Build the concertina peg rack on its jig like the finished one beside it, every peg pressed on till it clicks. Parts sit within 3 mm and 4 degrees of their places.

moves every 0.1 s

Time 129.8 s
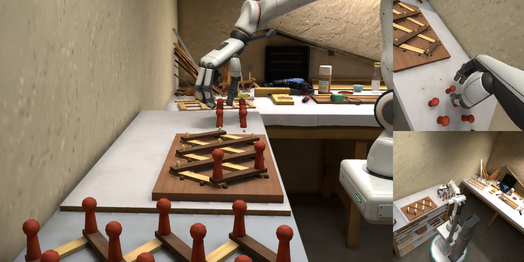C514 R519567601500600499410500455044t521534676i534599678m508599678r486557594l470556584e627476562

R501499499
hold
hold
hold
R501500499
R501500498
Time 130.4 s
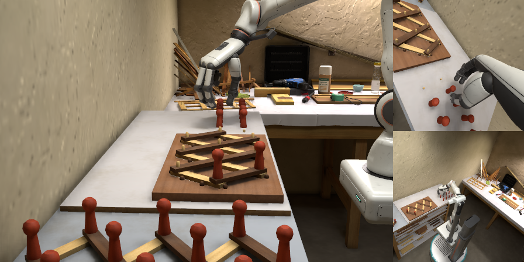C514 R519567601500600500410500456044t521534676i534599678m508599678r486557594l470556584e627476562

hold
R500499499
hold
hold
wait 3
R501504500t500505500i500495500m500495500
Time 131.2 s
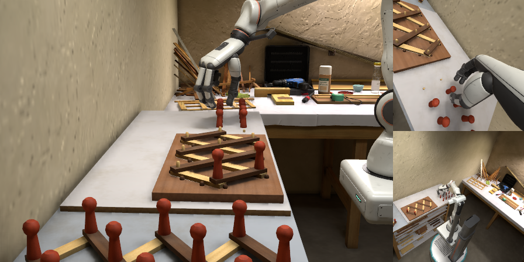C514 R519567600500600500410500456043t521534676i534599678m509599678r486557594l470556584e628476562

R501510501500499501500
R500515501i500495500m500495500
R500518500500500500500t500504500i500495500m500495500
R501518500t500503500i500495500m500495500
R501516500t500504500i500495500m500495500
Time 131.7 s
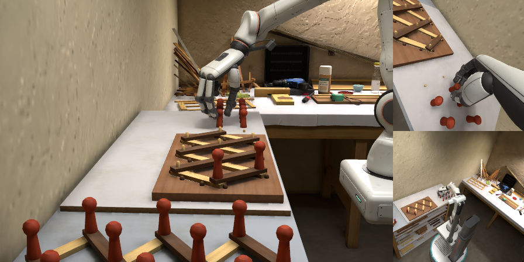C514 R519576601500600500411500455028t521541677i534590678m508591678r486557594l470556584e625477564

R501513500t500504500i500495500m500495500
R500509500t500504500i500495500m500495500
R501505500t500504500i500495500m500495500
R501503499t500504500i500495500m501495500
R501502499t500504500i500495500m501495500
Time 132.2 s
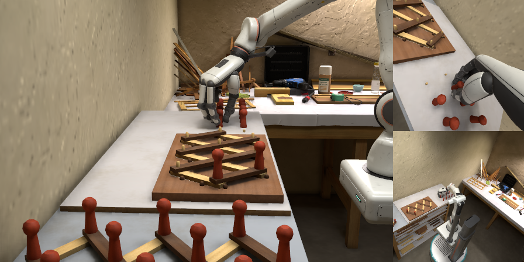C514 R519580600500600500411500455014t522547677i534583678m509583678r486557594l470556584e624477565

Rt500504500i500494500m500495500
Rt500504500i500494500m500494500
Rt500504500i500499500m500500499
Rt500505498i499497498m500497498
Rt501515495i498492497m499493496r500501496l500500497
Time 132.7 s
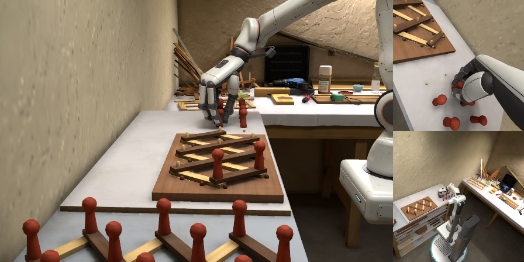C514 R519581600500600500411500455008t522550677i534579678m509580678r486557594l470556584e624477565

Rt502524491i497487495m499487494r500500496l501500496
Rt503525491i497486495m499487494r500500496
R500494500t503525491i497486495r500500496l501501496
R501488500r500500496
R501483500r500501496l501501497
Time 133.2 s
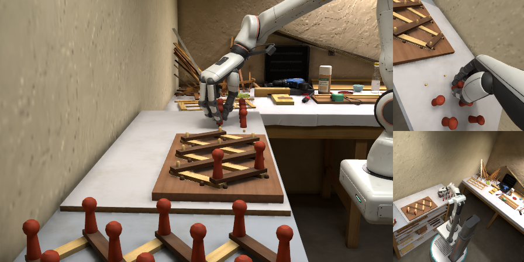C514 R519577600500600500411500455005t522552676i534578678m509579677r486557587l470557578e625477564

R500481498r500501496l500501497
R497482488
R495484475r500501496l500501497
R493487462
R491489453500500501500r500501497l500501497
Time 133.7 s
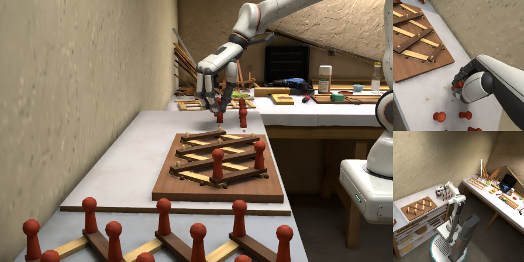C514 R516569588500600500411500455005t522552676i534578678m509579677r486558582l469558574e629476560

R489490451
R489491450r499502498
R489493450499500502500
R490494450
R490497449
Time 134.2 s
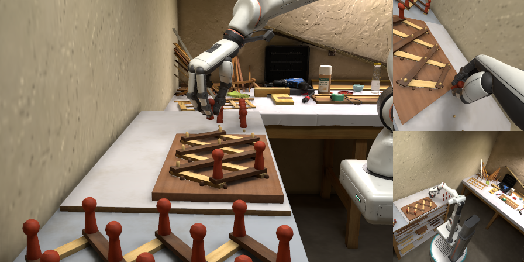C514 R510566561498600501411499455005t522552676i534578678m509579677r485560580l469559572e635475555

R489498449
R489499450
R489499450499500502500
R489499449
R489500449499500502500
